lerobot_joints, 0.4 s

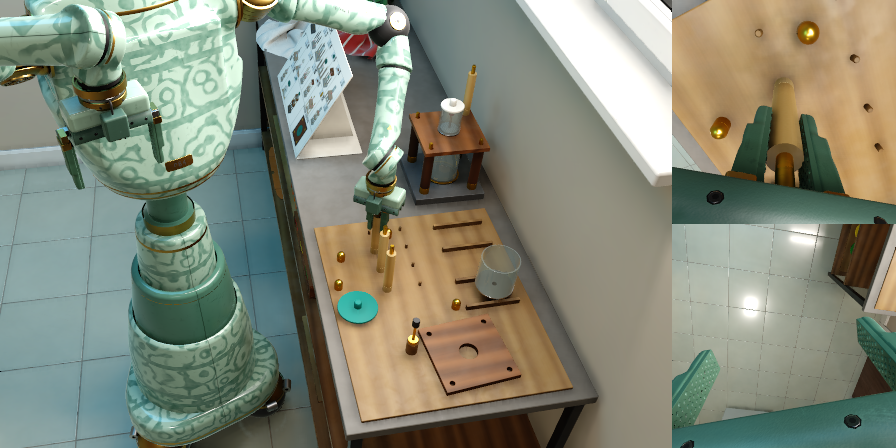R joints 131 35 -107 92 -98 118 -166, 430 -180 617, 1 0 -100, 0 100 0, 110. L joints 46 67 -93 97 77 -57 -1, 307 404 99, 1 1 -100, 84 54 1, 21. Torso joints 530. Base. Camera 1282 -358 1314, -59 39 -70, 53 85 3
{"right_j1.pos": 130.9, "right_j2.pos": 34.8, "right_j3.pos": -106.6, "right_j4.pos": 92.3, "right_j5.pos": -98.4, "right_j6.pos": 118.4, "right_j7.pos": -165.6, "right_grip.pos": 100, "left_j1.pos": 46.2, "left_j2.pos": 67.5, "left_j3.pos": -93.3, "left_j4.pos": 97.0, "left_j5.pos": 76.8, "left_j6.pos": -57.4, "left_j7.pos": -0.9, "left_grip.pos": 19, "t1.pos": 529.8, "forward.pos": 0.0, "left.pos": 0.0, "turn_left.pos": 0.0}

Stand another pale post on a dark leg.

{"right_j1.pos": 130.9, "right_j2.pos": 34.9, "right_j3.pos": -106.6, "right_j4.pos": 92.4, "right_j5.pos": -98.4, "right_j6.pos": 118.4, "right_j7.pos": -165.6, "right_grip.pos": 100, "left_j1.pos": 47.7, "left_j2.pos": 71.0, "left_j3.pos": -92.6, "left_j4.pos": 101.2, "left_j5.pos": 78.6, "left_j6.pos": -60.0, "left_j7.pos": 0.2, "left_grip.pos": 9, "t1.pos": 529.8, "forward.pos": 0.0, "left.pos": 0.0, "turn_left.pos": 0.0}
